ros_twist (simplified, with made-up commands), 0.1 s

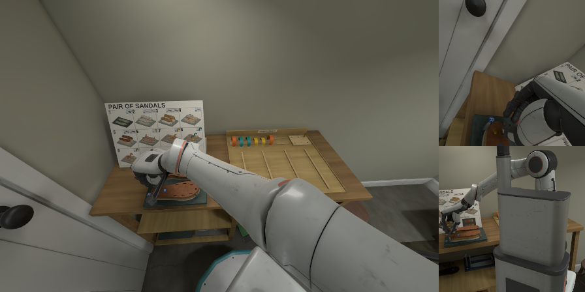R 37 602 873, -6 17 -98, -29 94 18, 11, tips 22 51 176, 34 84 179, 9 83 178, -14 57 94, -31 55 85. Base. Head 43 46. Camera -2 211 1389, 51 47 -72, 68 -73 0

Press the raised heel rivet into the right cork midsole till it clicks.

twist: {linear: {x: 0.000, y: 0.008, z: -0.016}, angular: {x: 0.00, y: 0.00, z: 0.00}}
gripper: {position: 0.019}
thumb: {thumb_x: 0.000, thumb_y: 0.000, thumb_z: 0.000}
index: {index_x: 0.000, index_y: 0.000, index_z: 0.000}
middle: {middle_x: 0.000, middle_y: 0.000, middle_z: 0.000}
ring: {ring_x: 0.000, ring_y: 0.000, ring_z: 0.000}
little: {little_x: 0.000, little_y: 0.000, little_z: 0.000}
cmd_vel: {linear: {x: 0.000, y: 0.000}, angular: {z: 0.00}}
head: {pan: 0.00, tilt: 0.00}
